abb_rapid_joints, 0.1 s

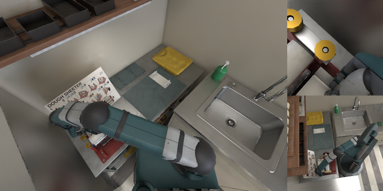R joints -73 68 64 51 -61, 245 546 113, 41 -47 -78, -57 54 -62, 0, tips 16 36 124, 16 57 125, 7 45 63. Torso joints 830. Base. Camera 9 174 917, 53 1 -85, 1 -100 0
MoveAbsJ [-73.4,68.0,64.0,50.9,-60.8], vmax, fine, tool0;
g_MoveTo 0.0;
Set_thumb [15.7,36.4,124.3];
Set_index [16.0,57.1,124.8];
Set_middle [6.7,44.9,62.5];
Set_torso [829.6];
Set_base [0.0,0.0,0.0];

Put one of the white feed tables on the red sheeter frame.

MoveAbsJ [-73.5,68.1,63.8,51.0,-60.8], vmax, fine, tool0;
g_MoveTo 3.2;
Set_thumb [15.8,34.1,124.1];
Set_index [16.0,59.5,124.8];
Set_middle [6.7,45.0,62.5];
